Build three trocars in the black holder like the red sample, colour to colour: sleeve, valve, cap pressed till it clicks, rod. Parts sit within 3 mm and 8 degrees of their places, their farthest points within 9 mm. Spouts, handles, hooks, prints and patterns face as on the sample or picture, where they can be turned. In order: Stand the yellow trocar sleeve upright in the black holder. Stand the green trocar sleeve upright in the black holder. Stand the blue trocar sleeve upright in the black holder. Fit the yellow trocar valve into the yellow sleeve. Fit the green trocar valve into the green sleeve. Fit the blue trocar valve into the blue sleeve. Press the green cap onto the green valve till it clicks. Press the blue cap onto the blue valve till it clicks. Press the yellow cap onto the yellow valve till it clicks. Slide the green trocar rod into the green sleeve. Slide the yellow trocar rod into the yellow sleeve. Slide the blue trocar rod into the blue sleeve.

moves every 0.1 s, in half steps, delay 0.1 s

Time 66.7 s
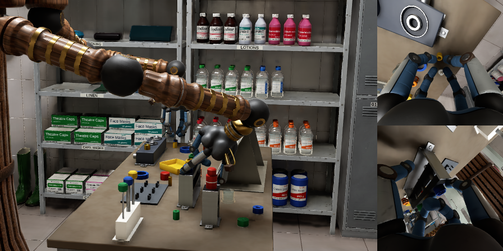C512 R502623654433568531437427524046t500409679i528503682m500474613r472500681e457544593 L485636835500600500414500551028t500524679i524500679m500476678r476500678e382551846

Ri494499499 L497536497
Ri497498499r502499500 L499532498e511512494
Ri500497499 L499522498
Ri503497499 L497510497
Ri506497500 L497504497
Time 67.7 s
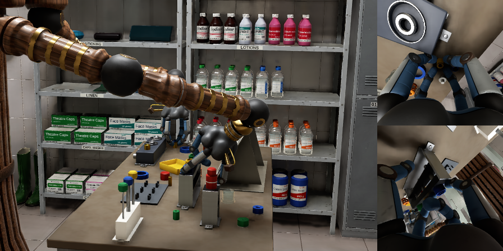C512 R502623654433568531437427524046t500409679i528502682m500474613r474499681e457544593 L485646834500600500414500551028t500524679i524500679m500476678r476500678e382555844

R496470498t500518500 L499500498t500495500
R497446497499502498500t500513500m500544535e504470486 Lt500495500i495500500m500505500r504500500
R496428498497504497500t500510500r499500500e505458475 Lt500496500i495500500m500505500r504500500
R495416491495506494500t500511500e496450457 Lr504500500
R490412482491508489500t500512500e489448442 Lt500497498i496500498m500504498r503500498
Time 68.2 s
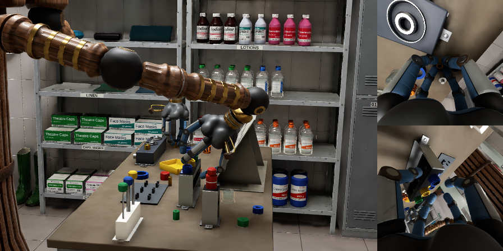C512 R502612654435569531436428526077t500431679i530500679m500528678r471500679e457538587 L485646834500600500414500551017t500517679i518500679m500481679r480500679e382555844

R485414466489512486500t500512500e483440429 Lt500492495i489500493m500511493r510500494
R482424450487514485500t500512500e471442420 L496496498t500489493i485500490m500516490r514500491
R476446432485516484500t500513500e463444417 L497482497t500490495i487500493m500514492r513500493
R471470420483518483500t500513500e453452414 L498468494t500489494i486500492m501516491r515499492
R471502420485518481500t500513500e447472419 L502458470t500488493i484501491m501518490r516499491
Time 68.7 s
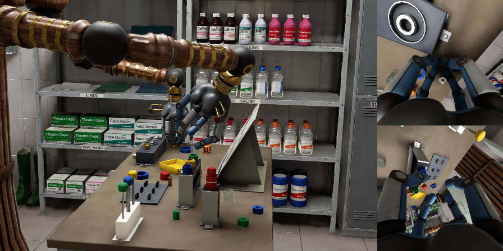C512 R499592643449581529431442542060t500451679i530500679m500530679r470500679e449521564 L485645834500600500414500551013t500516678i516500678m499482678r482500677e382554844

R475532428484518480500t500513500e451484434 L504454442t500492495i489501494m501512493r511499494
R480560444481518480500t500502499i498500499m500498499r502500499e461496452 L508458418t500492496i490501495m501512494r510499495
R486574460481518480500t500506497i489500495m500489495r511500495e471506467 L511464406t500492495i489501494m501513493r511499494
R488582473481518480500t500505500i501500500m500501500r499500500e481508480 L511470400t500490494i486501492m501515491r513499492
R489586483479520478500t500506499i495500498m500495498r505500498e487512487 L510474399t500488493i484501491m501517490r515499491
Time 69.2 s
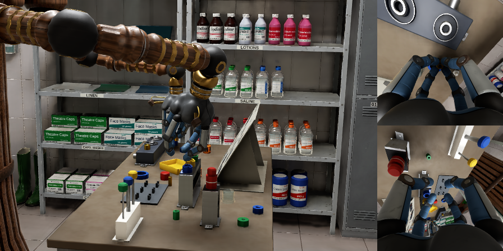C512 R494601627469593522430462561045t500464679i529500678m500529678r471500679e435516546 L487635820501600500414501551014t500516678i516500678m500482678r482500678e386552845

R490588488481518480500t500510496i489500494m500489494r511500494e492518494 L510476399t500487493i483501490m501518489r516499491
R491586492484516480500t500501501i504500502m500504502r496500502e500520503 L510474399i482501489m501519488r517499490
R493580495485514481500e508520509 L509474397
R496570498486514483500t500496503 L509474397m501519489
R496550501489512486500 L510474399t500487492m501518489
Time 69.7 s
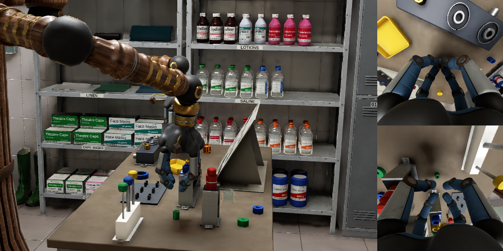C512 R493628622491599507438489578035t500472678i526500677m500525677r475500678e434521545 L490627789500600500414500551013t500516678i516500678m500483677r483500677e399554841

R497528500490508488500 L510472399e570500469
R496514498494504492500 L507474398e573498466
L510474399e575502462
L510474399e575506456
L510474399e576504451
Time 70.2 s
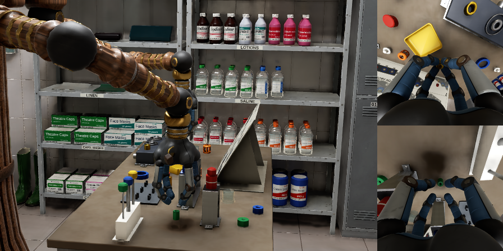C512 R493636622500600500444500583040t500470679i529500679m500529679r471500679e435523546 L494620761500600500414500551013t500516678i516500678m500483677r483500677e418555833

L510474399e576500448
L509474397
L509474400
L509474400
L510474399e574488432
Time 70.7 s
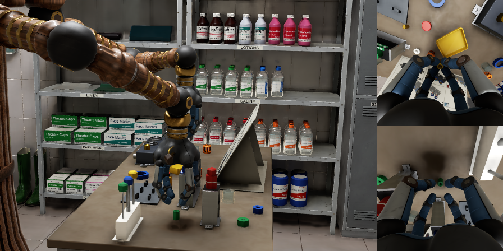C512 R493636622500600500443500582040t500470679i529500679m500529679r471500679e435523546 L497613733500600500414500551013t500516678i516500678m500483677r483500677e438555818

L509474400t500486492m502519489e580454437
L509474400e576452432
L510474399e566474423
L510474399e558484419
L510474402e554484414
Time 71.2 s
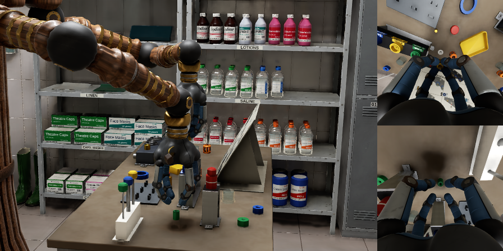C512 R493636622500600500443500582040t500470679i529500679m500529679r471500679e435523546 L501607705500600500414500551013t500515678i516500678m500483678r483500677e459547799

L510476402e549486411
L509478400e543488411
L508490408e534492418
L506504425
L503516456
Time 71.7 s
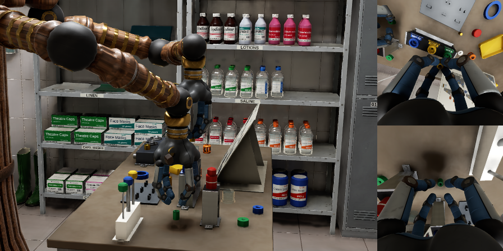C512 R493636622500600500443500582040t500470679i529500679m500529679r471500679e435523546 L504601679500600500414499551013t500515678i516500678m500483678r483500677e472543775

L500522487
L498514501
L498504504
hold
hold
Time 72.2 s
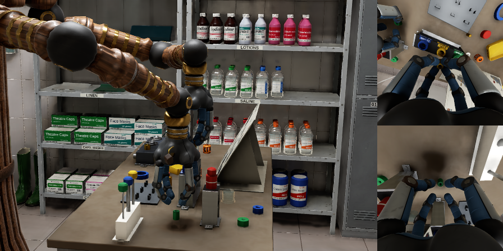C512 R493636622500600500443500582040t500470679i529500679m500529679r471500679e435523546 L505605671500600500414500551013t500515678i516500678m500483678r483500677e473545770

hold
hold
L497498503
R498498504 L497500505
hold
hold
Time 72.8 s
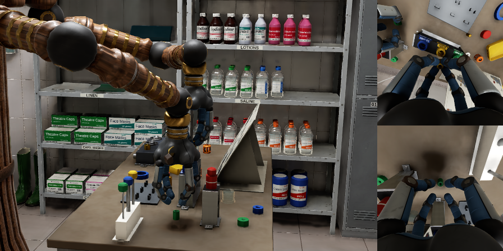C512 R493636622500600500443500582040t500470679i529500679m500529679r471500679e435523546 L505605671500600500414500551013t500515678i516500678m500483678r483500677e472545770

hold
L490514500
L482532500
L486534501r516500491
L494528502e497508500
